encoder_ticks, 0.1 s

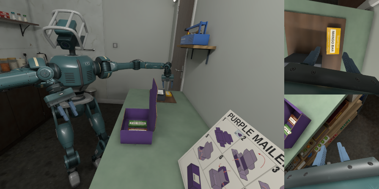R joints 88 55 -78 125 -104 79 -120, 451 -159 143, 43 21 -88, 20 -97 -14, 34. L joints 108 88 -104 64 -105 91 -77, 335 727 97, -5 23 -97, 80 59 10, 68. Torso joints 321. Base. Camera 1055 -280 469, -68 64 -36, 67 74 5
3052,2679,1166,3470,866,2945,687,34,3276,3052,866,2781,858,3080,1169,68,321,0,0,2048

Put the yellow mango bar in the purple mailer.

3052,2679,1166,3469,866,2945,687,34,3210,2949,835,2564,918,3075,1161,68,321,0,0,2048
